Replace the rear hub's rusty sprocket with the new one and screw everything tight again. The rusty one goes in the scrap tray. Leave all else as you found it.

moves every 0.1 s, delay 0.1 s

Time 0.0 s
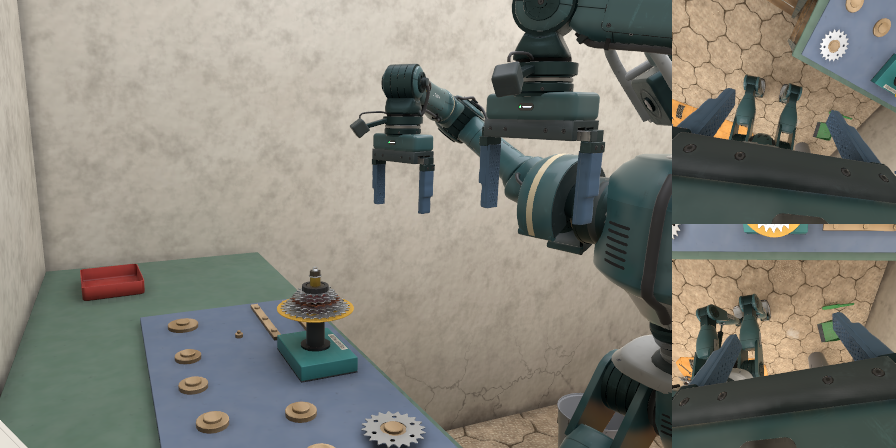C512 R528547500500600500442500582110e566509562 L554533404501600500441501581110e620493371

hold
B500499500
B500496502
B500493504
B499489505
B499485506
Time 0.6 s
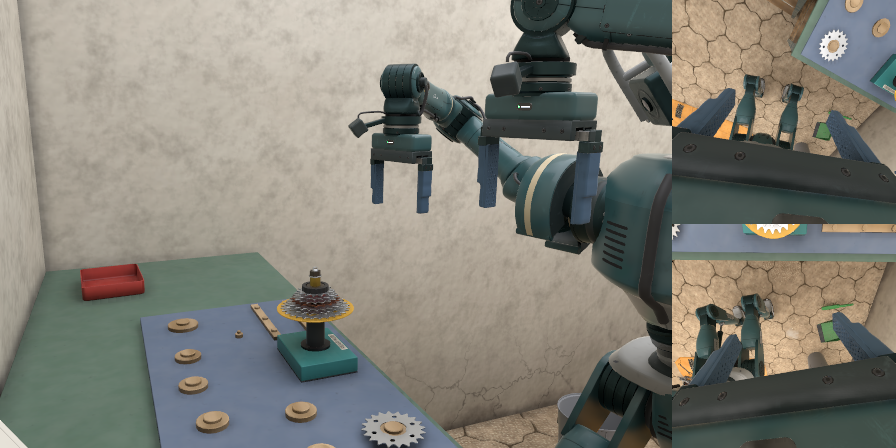C512 R527546500500600500442500581110e564509563 L554533404501600500441501581110e620493372

B499482508
B499479510
B499476511
B499473512
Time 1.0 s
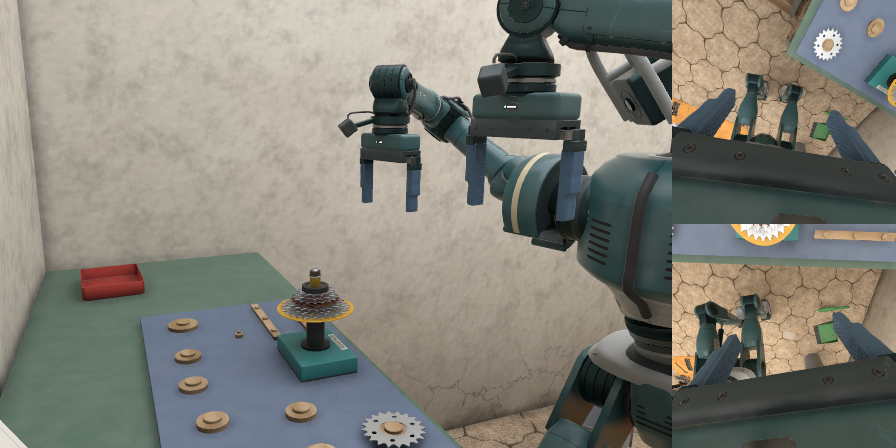C512 R522546504500600501440499580110e558509567 L551533409501600500439501579110e618493378

B499471514
B499469515
B499467515
B499465516
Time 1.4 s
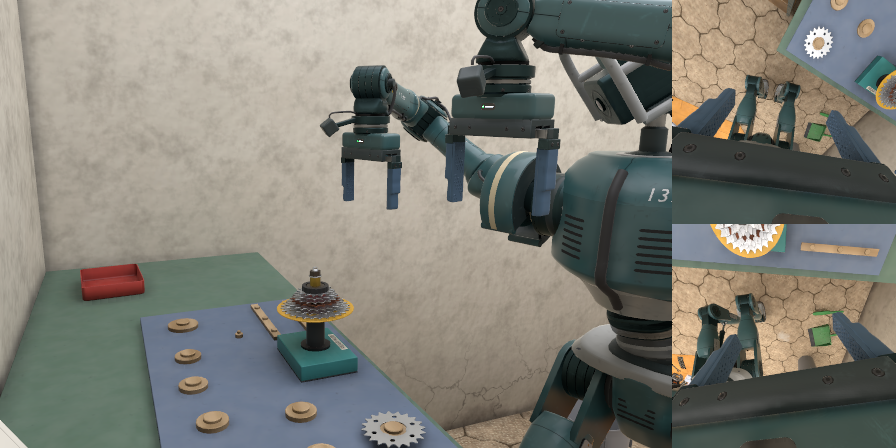C512 R514546510500600501437500578110e547509574 L546532416501600500436501577110e614493388

B498464517
B498463517
B499462518
B499461518
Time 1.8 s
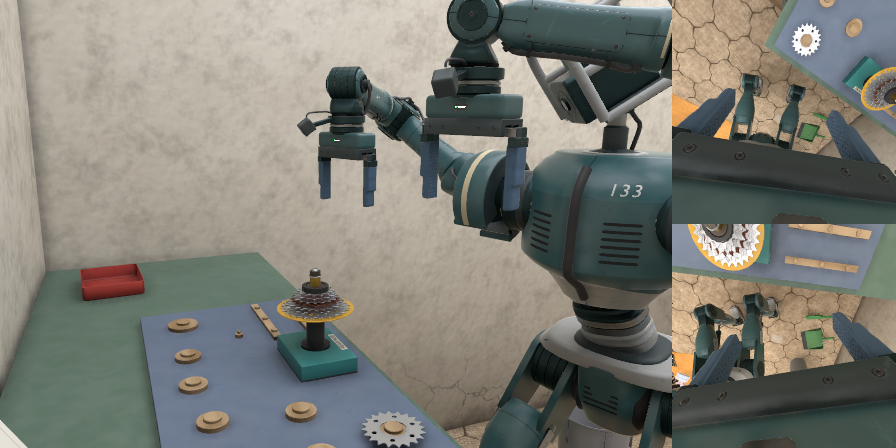C512 R503546516500600500433500574110e532509583 L540532424501600500432501573110e609493400

B499461518
B498462517
B498463517
B499464517
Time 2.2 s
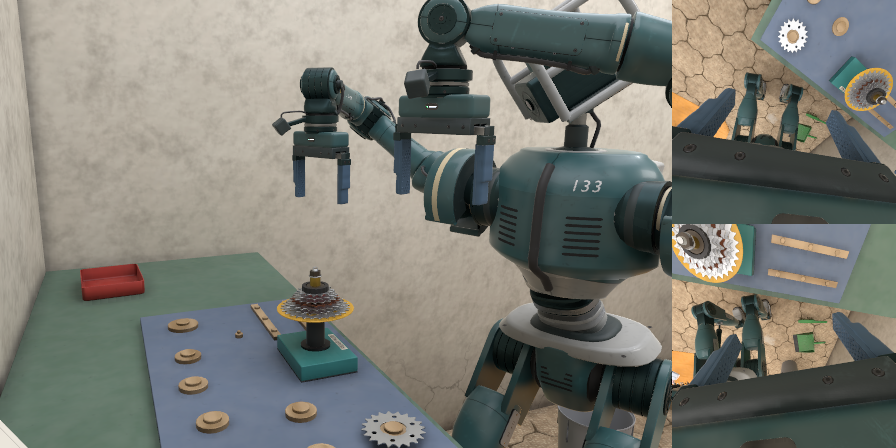C512 R492547522500600500429500571110e516509591 L533532432501600500429501570110e603493412

B499465516
B499468515
B499470514
B499472513
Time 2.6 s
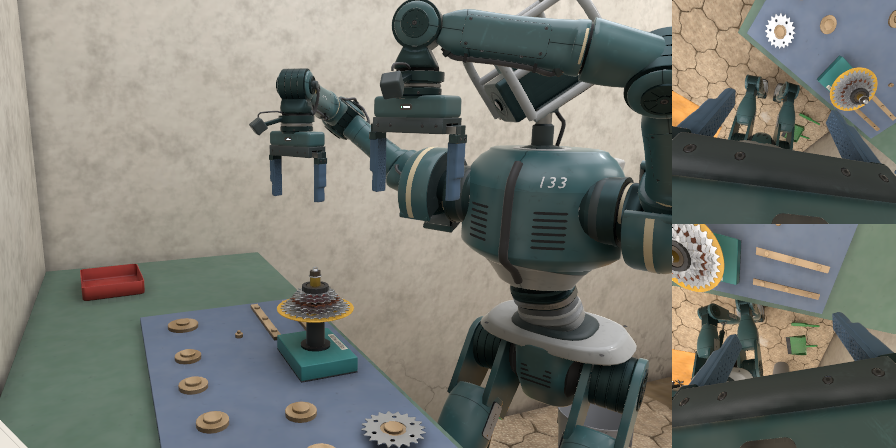C512 R479547528500600500426500567110e501509597 L525533440501600500425501566110e597493423

B499474512
B499477511
B499480509
B499483507
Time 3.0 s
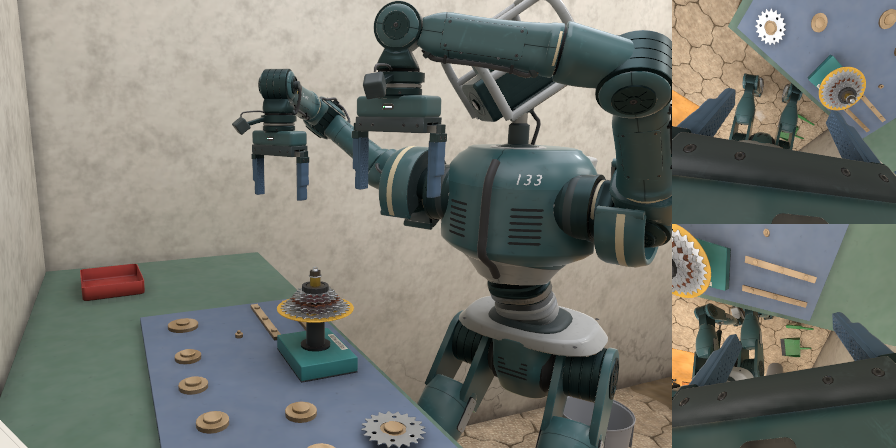C512 R470547531500600500423500564110e490509601 L520532446501600500422501563110e592493431

B499487506
B499491505
B500494503
hold
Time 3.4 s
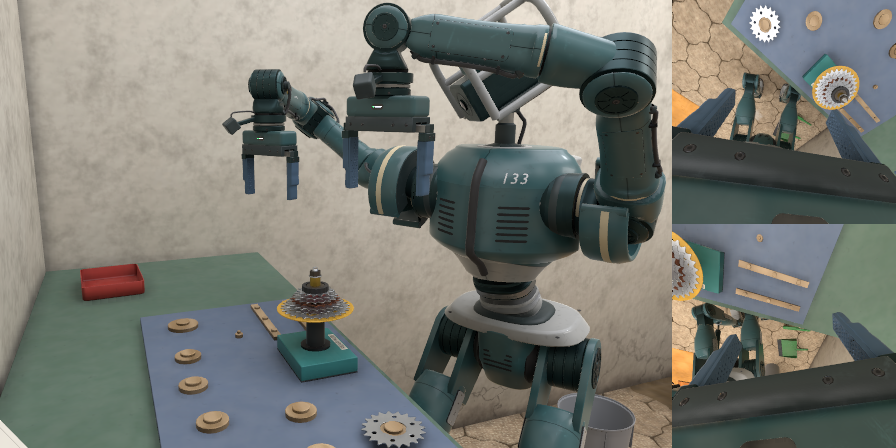C512 R465547533500600500422500562110e484509603 L517532448501600500421501562110e589493435

hold
hold
R504502494500512500460 L506508491
R506504486500526500460 L512517481
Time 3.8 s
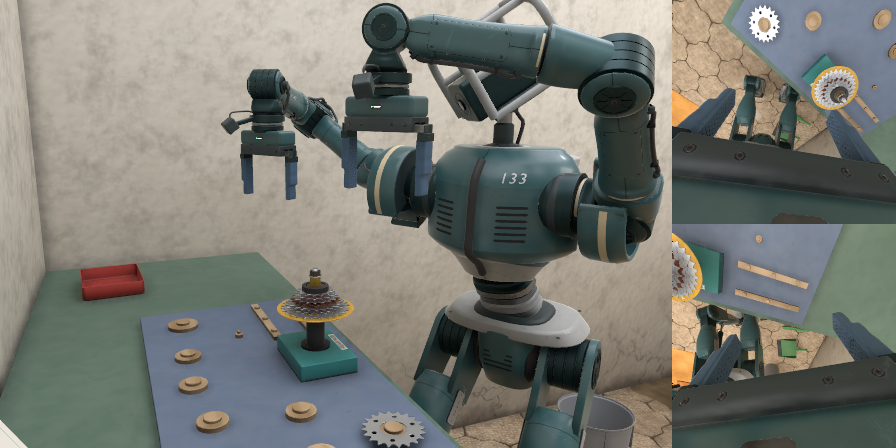C512 R465547533500600500422500562110e483509604 L517533448501600500421501561110e589493436

R510506478500539500460e512469484 L519525471
R513507474500549500467e516462478 L523531464
R514508472500553499500e518461473 L525533463
R513508472499553499500e514468472 L523531465
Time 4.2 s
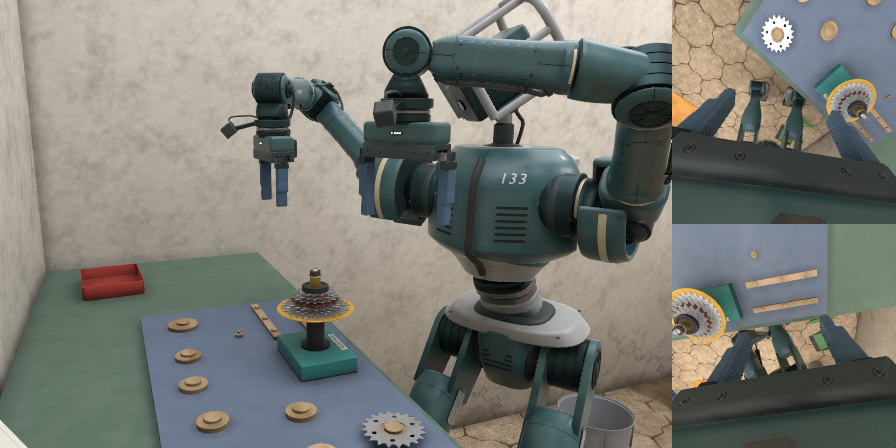C512 R469549525500600501467499594077e488496597 L524543437501600500421501561110e598497426

R513508472499553500500e500484476 L518524472500500501500
R513508473499553500500e488496478 L512517480
R513508473499553500500e485499478 L506509490
R513508473500554500500e483502477 L502503497
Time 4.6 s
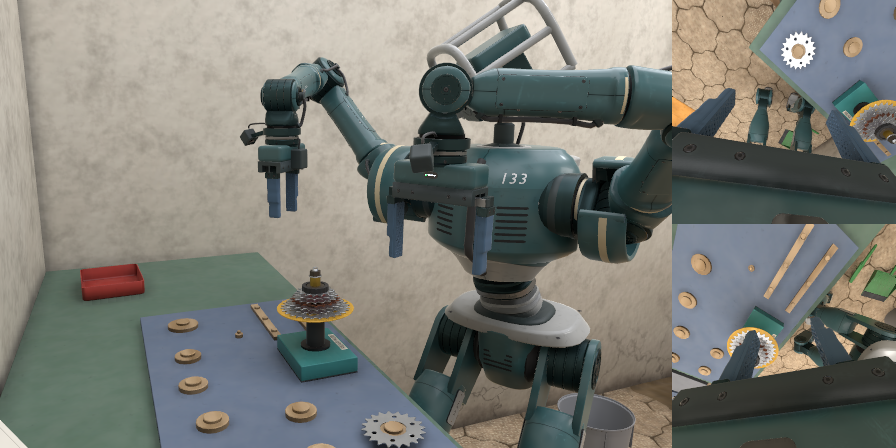C512 R475552513500600501545500590062e489487585 L532554424500600500421499561110e607503419

R513508473500553499500e481505476
R513508472499554499500e483504475
R513508472499553500500e484505475
R514508473500553500500e482509473
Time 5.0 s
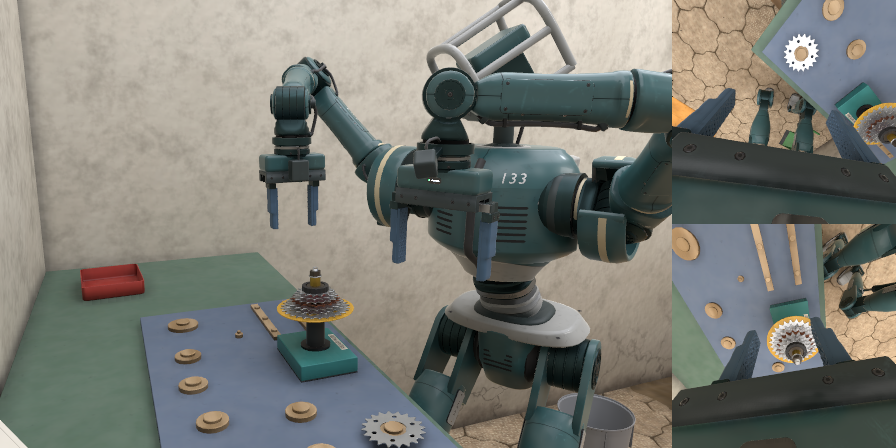C512 R480556501500600500596500530062e482488574 L533554424500600500421500561110e608503419

R513509474500553499500e484509473
R512511475500553499500e485510473 L500500500
R512514476500553500500e483514473
R511516477500553500500e482518473
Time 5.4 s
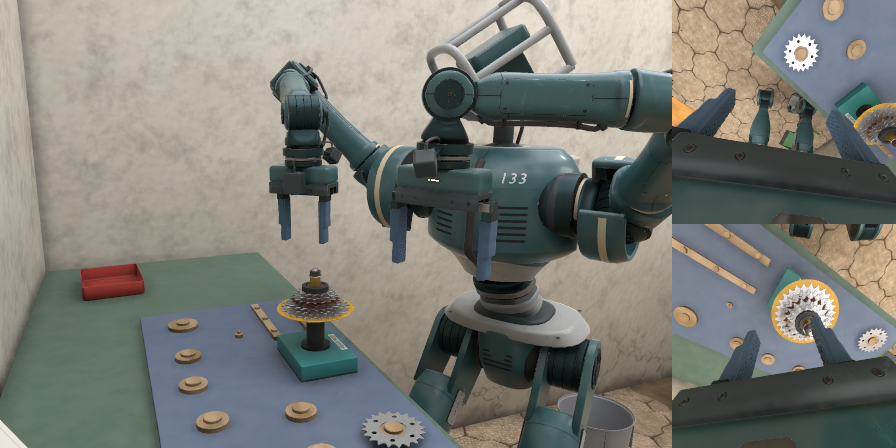C512 R486560489500600501588500452062e475492561 L533555424500600500421500561110e608503419

R509516481500547500500e484519477
R506513487500535500500e489515484
R504509492499523500500e495507490
R502504496499510500500
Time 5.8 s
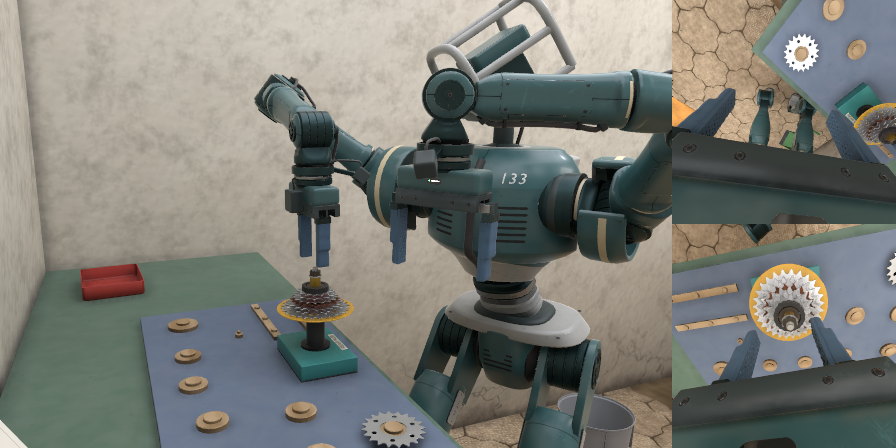C512 R490567481500600501538501407062e469499551 L533555424500600500421500561110e608504419

hold
hold
hold
R500510500500500500492
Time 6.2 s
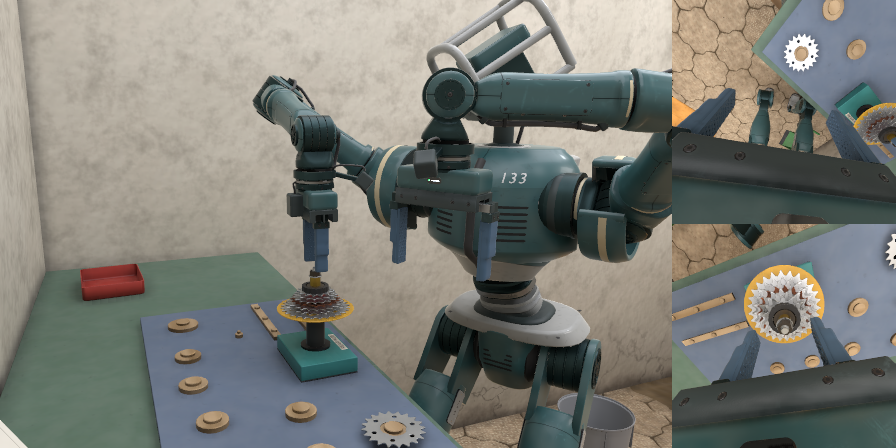C512 R490568480500600500529500404062e468499550 L533555424500600500421500561110e608503419

R500520500
R500524500
R500520500
R500512500
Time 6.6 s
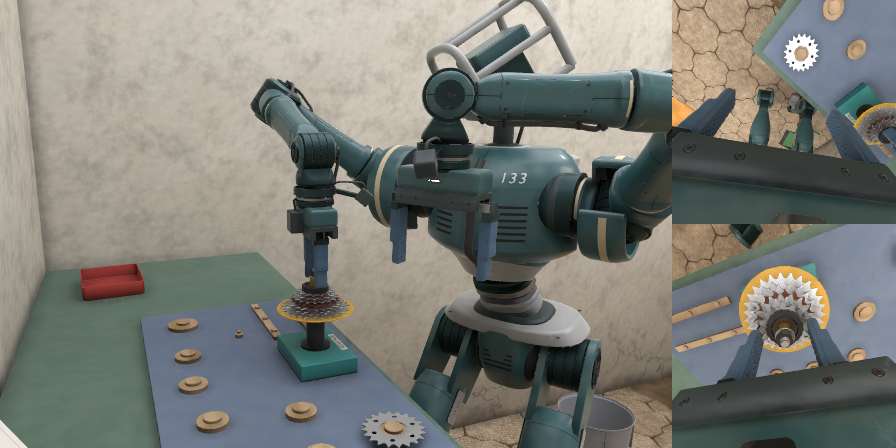C512 R490575479500600500529500404054e467500548 L533555424500600500421500561110e608503419

hold
hold
R500500500500500500482
hold
hold
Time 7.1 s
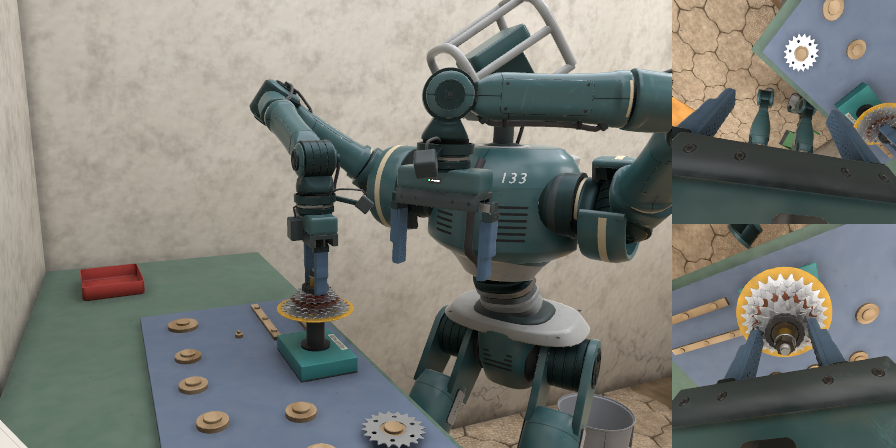C512 R490578479500600500529500404053e467501547 L533555424500600500421500561110e608503419

hold
R500500500500497500500
R500500500500478500500e495508500
R500499500500457500500
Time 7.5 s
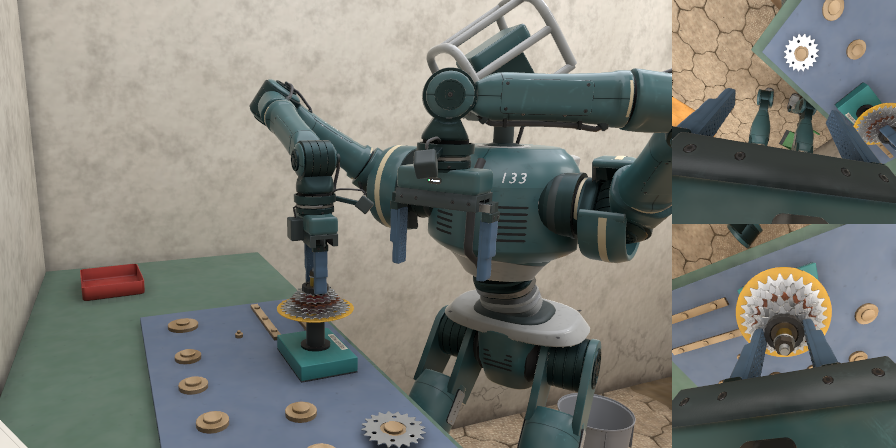C512 R490578479500600500531500405045e467501547 L533555424500600500421500561110e608503419

R500499500500448500500
R500500500499446500500e493513501
R500499500499447500500
R500499500499447500500e494512500
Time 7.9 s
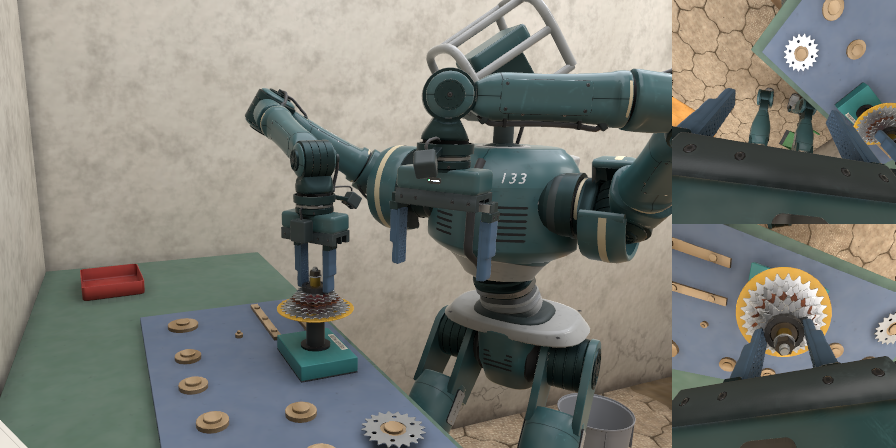C512 R490578479500600500586500448045e464506548 L533555424500600500421500561110e608503419

R500499500499447500500
R501499500499447500500
R501499500499447500500e495510500
R501499500499447500500e498503500
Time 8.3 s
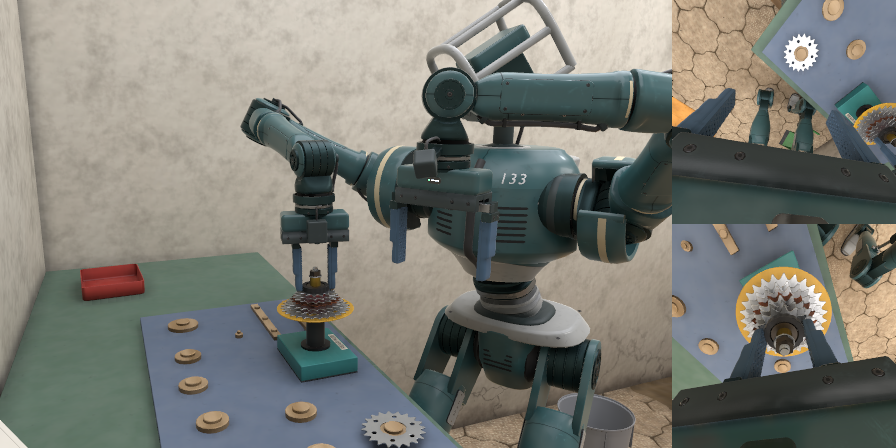C512 R490578479500600500597500526045e462510548 L533555424500600500421500561110e608504419

R501499500499447500500
R501499500499447500500
R501499500499447500500e501499500
R502499500498447500500
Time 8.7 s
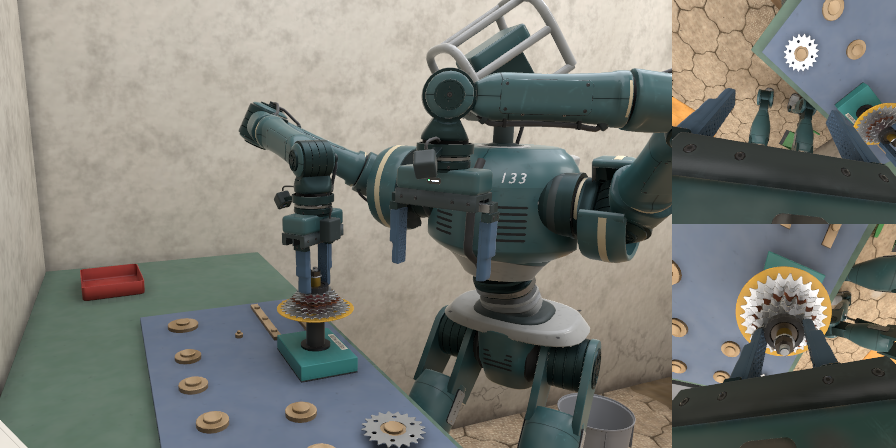C512 R490578479500600501548499588045e461512547 L533555424500600500421500561110e608503419

R502499500498447500500
R502499501498447500500e501498501
R502500501499447500500
R502500501499447500500e500500501
